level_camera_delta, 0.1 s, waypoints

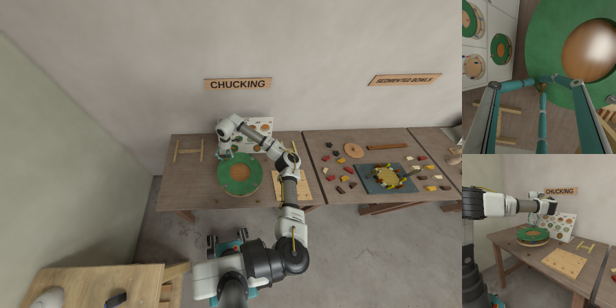R -37 893 529, -1 100 1, -27 0 -96, 27, tips 0 -18 199, 16 -3 198, -16 20 200. Base. Head -10 58. Camera 1006, 0 85 53, 100 0 0

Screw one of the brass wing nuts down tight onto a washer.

R501500499500533500486t500500500i500523502m503480497 B500501500 E503501
